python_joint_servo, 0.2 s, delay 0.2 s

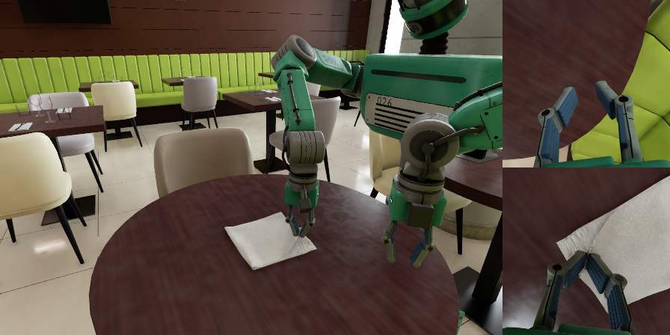R joints 108 -11 51 74 -56 -57 22, 497 73 794, 0 0 -100, 73 -68 0, 3. L joints 131 44 38 119 -73 -60 -77, 435 305 868, -1 0 -100, -73 68 1, 26. Torso joints 238. Base. Camera 857 576 1219, -39 -84 -38, -91 42 -1
right.servo_j([1.888, -0.196, 0.886, 1.293, -0.980, -0.991, 0.375])
right.gripper.move(0.003)
left.servo_j([2.281, 0.776, 0.659, 2.069, -1.273, -1.050, -1.341])
left.gripper.move(0.026)
torso.move(0.238)
base.move(0.000, 0.000, 0.000)

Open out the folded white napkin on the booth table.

right.servo_j([1.952, -0.099, 0.889, 1.311, -0.940, -1.044, 0.409])
right.gripper.move(0.000)
left.servo_j([2.202, 0.597, 0.725, 2.003, -1.228, -0.991, -1.247])
